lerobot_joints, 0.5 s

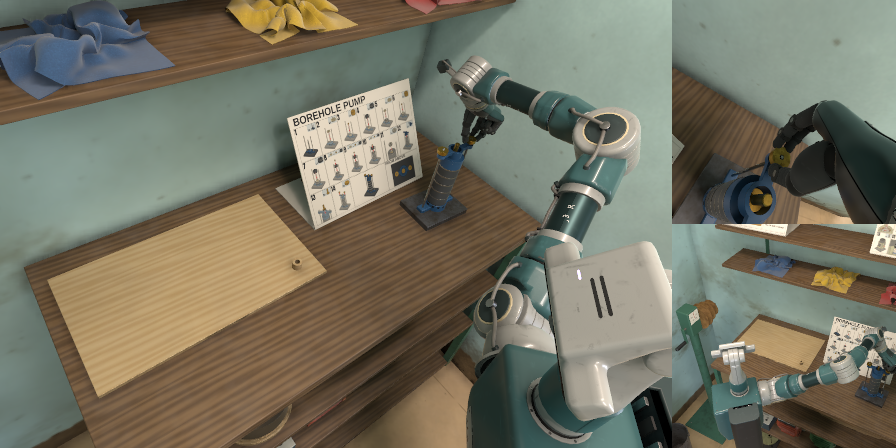R joints 33 132 -62 79 -90 81 -83, 92 -764 242, 0 -1 -100, -73 -69 0, 19, tips 15 31 124, 23 63 126, 6 66 126, -11 43 56, -22 42 51. Torso joints 703. Base. Camera 340 260 886, 4 -69 -72, -98 -18 12
{"j1.pos": 33.1, "j2.pos": 131.5, "j3.pos": -61.8, "j4.pos": 78.9, "j5.pos": -90.2, "j6.pos": 81.1, "j7.pos": -83.3, "grip.pos": 20, "thumb_x.pos": 15.3, "thumb_y.pos": 30.9, "thumb_z.pos": 124.3, "index_x.pos": 23.5, "index_y.pos": 63.1, "index_z.pos": 125.5, "middle_x.pos": 6.1, "middle_y.pos": 66.3, "middle_z.pos": 125.8, "ring_x.pos": -10.5, "ring_y.pos": 42.7, "ring_z.pos": 56.0, "little_x.pos": -21.8, "little_y.pos": 41.9, "little_z.pos": 51.2, "t1.pos": 702.7, "forward.pos": 0.0, "left.pos": 0.0, "turn_left.pos": 0.0}

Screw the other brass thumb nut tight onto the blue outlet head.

{"j1.pos": 14.5, "j2.pos": 118.7, "j3.pos": -49.4, "j4.pos": 51.0, "j5.pos": -78.4, "j6.pos": 107.2, "j7.pos": -55.9, "grip.pos": 6, "thumb_x.pos": 15.3, "thumb_y.pos": 30.9, "thumb_z.pos": 124.3, "index_x.pos": 22.7, "index_y.pos": 63.3, "index_z.pos": 125.6, "middle_x.pos": 6.5, "middle_y.pos": 66.1, "middle_z.pos": 126.7, "ring_x.pos": -10.5, "ring_y.pos": 43.5, "ring_z.pos": 56.0, "little_x.pos": -22.0, "little_y.pos": 41.8, "little_z.pos": 51.6, "t1.pos": 702.7, "forward.pos": -0.1, "left.pos": 0.1, "turn_left.pos": 0.0}
